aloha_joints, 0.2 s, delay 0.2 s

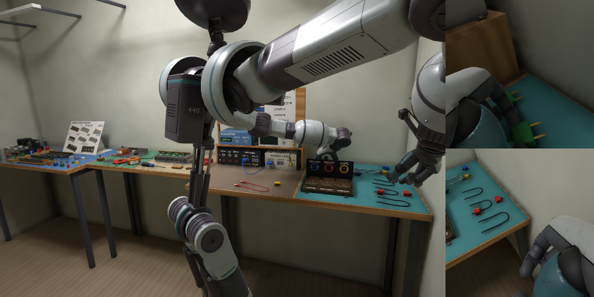R joints 36 108 -54 128 102 -25 41, 415 -412 1046, -16 57 -80, 94 -17 -31, 10, tips 24 37 133, 26 80 135, 9 54 93. L joints 72 14 -73 51 26 -98 147, 875 197 855, 33 7 -94, 24 -97 1, 13, tips 25 -35 133, 27 -81 136, 9 -56 79. Torso joints 553. Base. Camera -426 -813 1383, 48 84 -24, 86 -51 -6
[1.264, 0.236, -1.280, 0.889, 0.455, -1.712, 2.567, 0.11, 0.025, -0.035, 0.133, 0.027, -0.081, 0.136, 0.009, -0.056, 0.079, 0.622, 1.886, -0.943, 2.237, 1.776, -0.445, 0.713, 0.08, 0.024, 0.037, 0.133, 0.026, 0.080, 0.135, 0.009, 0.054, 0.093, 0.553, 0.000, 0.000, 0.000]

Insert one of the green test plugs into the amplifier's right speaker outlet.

[1.296, 0.341, -1.275, 1.156, 0.452, -1.806, 2.594, 0.00, 0.028, -0.062, 0.119, 0.032, -0.053, 0.119, 0.009, -0.056, 0.079, 0.623, 1.888, -0.943, 2.238, 1.777, -0.444, 0.712, 0.08, 0.024, 0.037, 0.133, 0.026, 0.079, 0.135, 0.009, 0.054, 0.093, 0.552, 0.000, 0.000, 0.000]
